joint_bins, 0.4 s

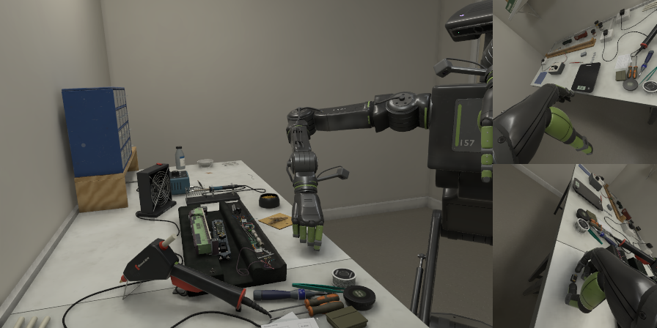R joints 50 83 -68 110 79 -38 0, 432 -357 759, -1 0 -100, 88 47 -1, 13, tips 17 27 107, 18 66 108, 6 44 74, -10 40 66, -21 39 59. L joints 97 14 -72 93 61 -100 72, 513 -12 1015, 0 0 -100, -100 0 0, 96, tips 15 12 123, 21 -106 124, 4 -106 125, -13 -107 122, -28 -104 102. Torso joints 312. Camera 1221 -48 1167, -82 -52 -22, -53 85 -5

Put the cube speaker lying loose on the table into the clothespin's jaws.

127 127 127 126 127 129 127 20 128 132 128 128 125 128 128 128 128 128 128 128 128 128 128 128 128 128 128 128 128 128 255 128 128 128 128 128 128 128 128 128 128 128 128 128 128 128 128
